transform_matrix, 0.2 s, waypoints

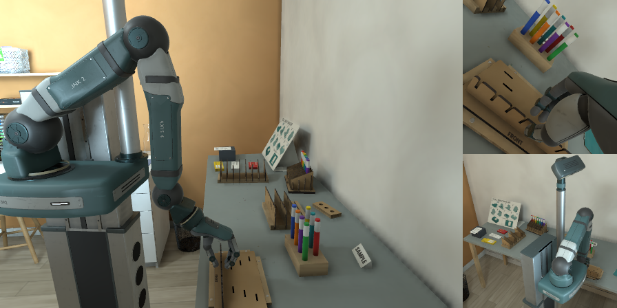R 23 429 61, 3 6 -100, -11 99 6, 15, tips 15 32 125, 21 61 125, 4 62 125. Base. Camera 678 527 534, -96 -10 -26, -9 100 -2
matrix: -0.994 -0.107 0.035 0.023 -0.105 0.993 0.062 0.429 -0.041 0.058 -0.997 0.061; gripper: 0.015; thumb: 0.015 0.032 0.125; index: 0.021 0.061 0.125; middle: 0.004 0.062 0.125
base: 0.000 0.000 0.000

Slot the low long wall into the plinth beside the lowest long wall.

matrix: -0.994 -0.108 0.034 0.021 -0.106 0.992 0.062 0.435 -0.041 0.058 -0.997 0.111; thumb: 0.015 0.031 0.125
base: 0.000 0.000 0.001
